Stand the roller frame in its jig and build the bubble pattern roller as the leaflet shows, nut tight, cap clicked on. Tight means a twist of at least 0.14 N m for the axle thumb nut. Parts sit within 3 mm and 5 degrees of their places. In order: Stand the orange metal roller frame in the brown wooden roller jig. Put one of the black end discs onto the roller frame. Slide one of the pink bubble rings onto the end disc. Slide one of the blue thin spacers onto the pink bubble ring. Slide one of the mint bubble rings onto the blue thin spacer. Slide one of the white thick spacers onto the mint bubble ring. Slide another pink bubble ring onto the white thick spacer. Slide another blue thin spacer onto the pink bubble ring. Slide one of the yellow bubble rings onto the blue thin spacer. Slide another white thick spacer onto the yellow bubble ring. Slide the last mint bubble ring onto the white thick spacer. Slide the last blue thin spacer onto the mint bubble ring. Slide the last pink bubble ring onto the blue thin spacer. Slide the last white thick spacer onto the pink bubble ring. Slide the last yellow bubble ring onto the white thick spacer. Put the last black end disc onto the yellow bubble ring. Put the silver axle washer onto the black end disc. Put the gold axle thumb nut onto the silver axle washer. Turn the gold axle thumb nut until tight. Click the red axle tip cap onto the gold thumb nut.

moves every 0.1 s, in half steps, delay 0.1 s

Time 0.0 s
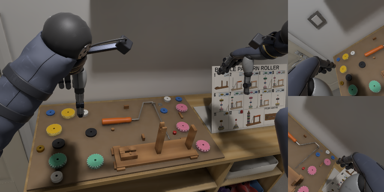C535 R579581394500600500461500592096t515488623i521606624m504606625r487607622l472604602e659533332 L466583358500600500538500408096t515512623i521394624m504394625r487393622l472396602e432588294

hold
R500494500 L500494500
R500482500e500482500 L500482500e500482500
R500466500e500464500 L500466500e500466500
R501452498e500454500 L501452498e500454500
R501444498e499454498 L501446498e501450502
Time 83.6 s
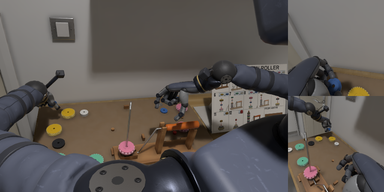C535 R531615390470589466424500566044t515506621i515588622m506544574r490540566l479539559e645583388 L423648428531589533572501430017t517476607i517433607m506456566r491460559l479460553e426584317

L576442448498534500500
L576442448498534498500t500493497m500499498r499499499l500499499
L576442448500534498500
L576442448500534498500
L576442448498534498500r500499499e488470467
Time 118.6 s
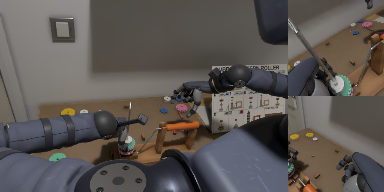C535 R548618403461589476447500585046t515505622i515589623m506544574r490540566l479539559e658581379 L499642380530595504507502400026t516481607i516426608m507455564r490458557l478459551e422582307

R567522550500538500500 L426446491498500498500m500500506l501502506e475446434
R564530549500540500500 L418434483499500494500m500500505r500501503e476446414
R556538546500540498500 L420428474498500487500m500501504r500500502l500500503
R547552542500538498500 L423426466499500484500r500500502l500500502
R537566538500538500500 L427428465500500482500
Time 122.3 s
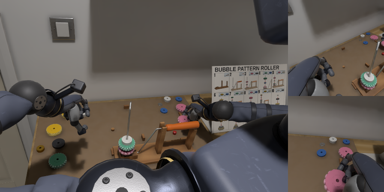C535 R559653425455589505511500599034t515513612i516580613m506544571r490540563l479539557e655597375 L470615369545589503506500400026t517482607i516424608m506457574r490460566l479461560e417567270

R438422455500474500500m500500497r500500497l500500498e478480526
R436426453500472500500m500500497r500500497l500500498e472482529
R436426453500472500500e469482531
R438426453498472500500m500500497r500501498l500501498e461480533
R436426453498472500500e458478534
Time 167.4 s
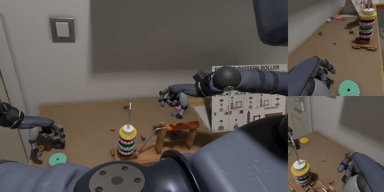C535 R531615390462589475444500583026t516518606i516575607m506544574r490540566l479539560e645578389 L437650375536589472439500421047t513495622i515411624m506457574r490460566l479461560e419581299

L520548484
L517546485
L515536487
L510524492
L505510497
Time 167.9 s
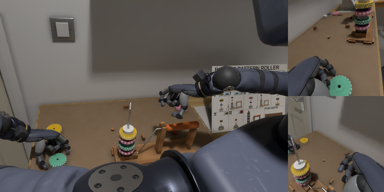C535 R531615390462589475444500583026t516518606i516575607m506544574r490540566l479539560e645578389 L441661371536589472439500421047t513495622i515411624m506457574r490460566l479461560e420586298

hold
hold
hold
L503508496t502496495i500505492
L507516495t502495493
L507516495i500504492
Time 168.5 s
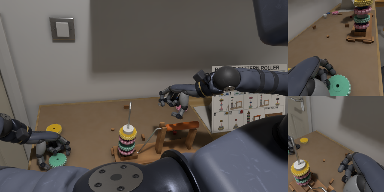C535 R531615390462589475444500583026t516518606i516575607m506544574r490540566l479539560e645578389 L442663370536589472439500421043t516494620i515416619m506457574r490460566l479461560e420586297

Lt499494491i500504492
Lt499494492i501504493
L500498500t499496495i500502498
L500480500t499496502i500506502m500500499r500500499l500500499
L502460500t500491503i501512501m500500497r500500497l501500497
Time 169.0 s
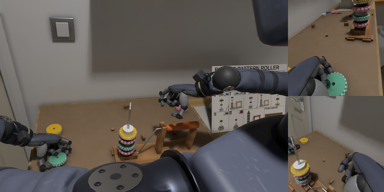C535 R531615390462589474444500583026t516518606i516575607m506544574r490540566l479539560e645578389 L442664370536589472439500421035t516487610i515418611m506457574r490460566l479461560e420587297

L508438502500498500500t501485501i502517498
L516422503500496500500t502484499m500500497r500500497l501499497e488460479
L533412509500490500500t502484496i502515495m500500497r500500497l501500497
L550412514500484498500m500500497r500500497l500500498
L562412516500482498500m500500497r500500497l500500498
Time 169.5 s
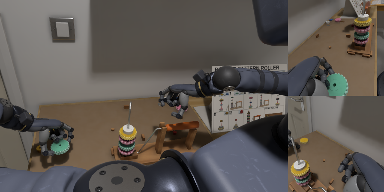C535 R531615390462589474444500583026t516518606i516575607m506544574r490540566l479539560e645578389 L447645372537589474443500418034t516487613i515421612m506456570r490460561l479461555e418579292

L564414517500480500500m500500497r500500497l500500498
L564414517500480500500
L566414517498480498500i502514496m500500497r500499498l500499498e497466495
L566412517498480498500
L566414517500480500500
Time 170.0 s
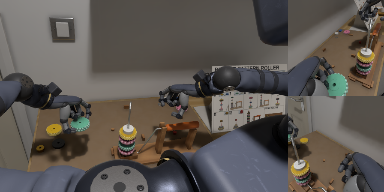C535 R531615390462589475444500583026t516518606i516575607m506544574r490540566l479539560e645578389 L465622376542589481459500409034t516487612i515420612m506456565r491459558l479460552e416571288

L566414517500478500500t501485498m500499498r499499499l500499499
L566414517500478500500
L566416515500480498500
L569424514500482498500r500498499l500499499
L562452506500488500500
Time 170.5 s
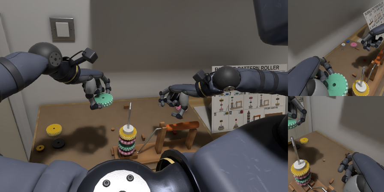C535 R531615390462589474444500583026t516518606i516575607m506544574r490540566l479539560e645578389 L482600381544589490477500403035t516487612i515420612m506455563r490458557l478459551e417564291

L549480498e506478522
L527498495e504486511
L509500498e501498504
hold
hold
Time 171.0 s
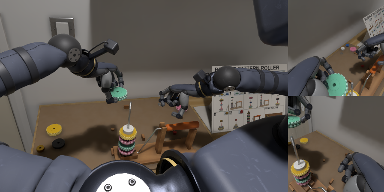C535 R531615390462589475444500583026t516518606i516575607m506544574r490540566l479539560e645578389 L491596381545589491480500402035t516487612i515420612m506455563r490457556l478458550e418559296

L519500498497500505500
L538500493492500511500
L544504493492500511500
L540506494494500509500
L528506493497500505500
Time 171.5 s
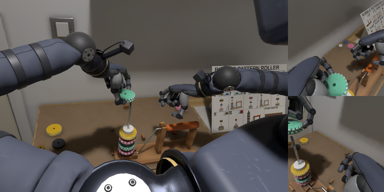C535 R532615390462589474444500583026t516518606i516575607m506544574r490540566l479539560e645578389 L498596380539591487480494402035t516487612i515420612m506455563r490457556l478458550e419557302

L515506495
L507506497
L504506499
L502508500
L502508500
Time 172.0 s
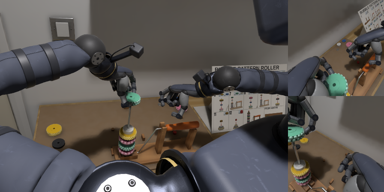C535 R531615390462589475444500583026t516518606i516575607m506544574r490540566l479539560e645578389 L501598379538592486481493402035t516487612i515420612m506455563r490457556l478458550e421556305

L500508500
L500506498
L500504498
hold
hold
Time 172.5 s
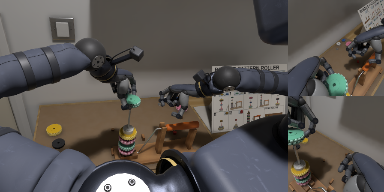C535 R531615390462589475444500583026t516518606i516575607m506544574r490540566l479539560e645578389 L501600379538592486480493402035t516487612i515420612m506455563r490457556l478458550e420557305

hold
L500510502t503484498
L500520502
L500524500
L500522500
L500520500e500500500
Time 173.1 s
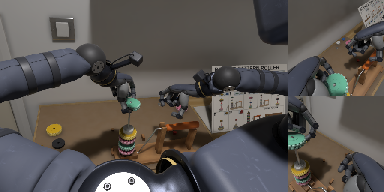C535 R531615390462589475444500583026t516518606i516575607m506544574r490540566l479539560e645578389 L501604379538592486480493402035t517487612i515420612m506455563r490457556l478458550e420558306

L502518500
hold
L500506500
Lt500484497
hold
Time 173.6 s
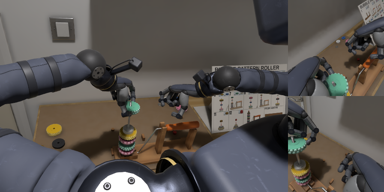C535 R531615390462589475444500583026t516518606i516575607m506544574r490540566l479539560e645578389 L501607380538592486480493402035t518488613i515421611m506455563r490457556l478458550e420559306

L500502500t500485498i502513497
L500514498502500500500t500487498i501512497
L500528498506500499500t500488499i501510498
L500544498509500498500t500489499
L498558498509500498500t500490499i501509498
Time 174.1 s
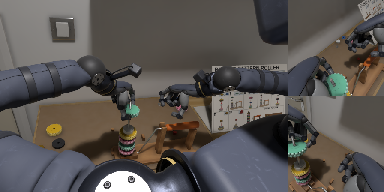C535 R531615390462589475444500583026t516518606i516575607m506544574r490540566l479539560e645578389 L501611380538592489480496402035t517488613i515420611m506455563r490457556l478458550e420560305

L498564498506500499500
L500562498
L500544498t500491499i501509498
L500526498
L500510500
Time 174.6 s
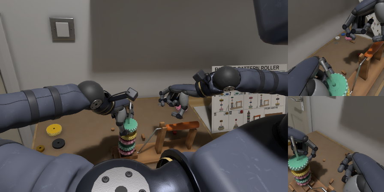C535 R531615390462589475444500583026t516518606i516575607m506544574r490540566l479539560e645578389 L501625379538592492480499402035t516488613i515420611m506455563r490457556l478458550e420568305

Li501508499
hold
hold
R507508516500508500500t500499500i500501500 Lt500496499i500504499
R516516534500518500500 Lt500501500i500501500
R526524552500528500500 Lt500502502i500499502
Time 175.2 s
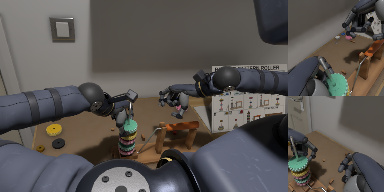C535 R532616391462589475446500584026t516518606i516575607m506544574r490540566l479539560e645578389 L501626379538592492480500402036t516488613i515420612m506455563r490457556l478458550e420569305

R532530566500534500500 L498498500t500502504i500498505
R533534570500536500500 L489492502t500503507i500497507
R533534570500536498500 L476482505t500503507i500496508m500501503r500501502l500501501
R533532570502538498500e501510496 L455466509t499503504i500496505m500500506r500504504l501502505e491478472
R531532569502538500500 L435456509m500500506r500501505l500502504e490476459
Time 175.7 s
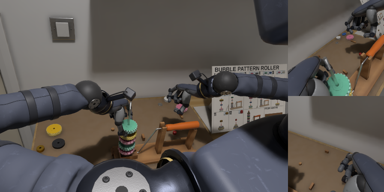C535 R539624409456589487473500596027t516517606i516576607m506544574r490540566l479539560e648582386 L499624380538592492480499402043t516493620i515415620m506456563r490457556l478458551e419568303

R531532569500538500500 L422460494500500498500m500500506r500501503l501501506e487488440
R531534569500538500500 L417470477499500494500m500501505r500499504e487498422
R531534569500538500500 L415486458498500491500m500501504l501501504
R531532569500536500500 L420494449498500491500r500500503l500500502
R531530569502536498500 L437498457499500494500r500500502l500500501
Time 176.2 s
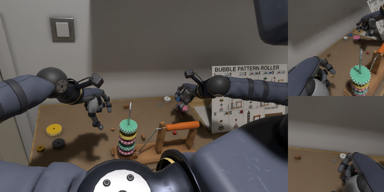C535 R548633428454589503507501600027t516517606i516576607m506544574r490540566l479539560e647586385 L479615376542591492481500402045t515494621i515413622m506457573r490459563l479461558e416565286

R531532569502538498500 L459500469
R533534570500538500500 L480500486r500501501
R533536572500538500500 L493500495498500500500r500501501
R531534571500538500500 Lm500500501
R529534569500538500500e463512513 L500500500
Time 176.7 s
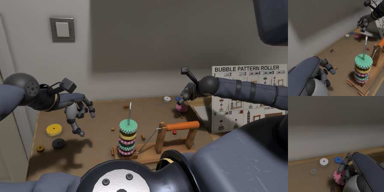C535 R556641448458589518540500592027t516517606i516576607m506544574r490540566l479539560e642591387 L469615369544589491481500402045t515494621i515413622m506457574r490460565l479461559e416567274

R529532569502536498500
R531530569502536498500
R531532569500538500500
R529532569500536500500
R522526553500530500500
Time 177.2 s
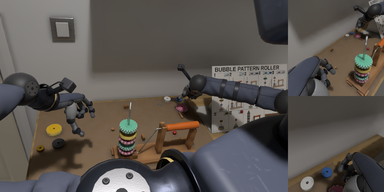C535 R564650467467589531569500573027t516517606i516576607m506544574r490540566l479539560e630595390 L469615369544589491481500402045t515494621i515413622m506457574r490460566l479461559e416566274

R515516538502522500500 L500500500
R509508518
hold
R502500500500500498500
R500500500
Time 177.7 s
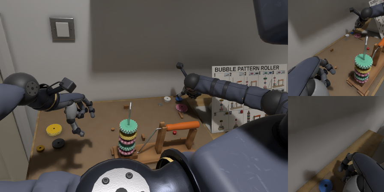C535 R568654476472589536579500561027t516517606i516576607m506544574r490540566l479539560e622598392 L469615369544589491481500402045t515494621i515413622m506457574r490460566l479461559e416566275

hold
hold
hold
R493518507
R487538516e467510504
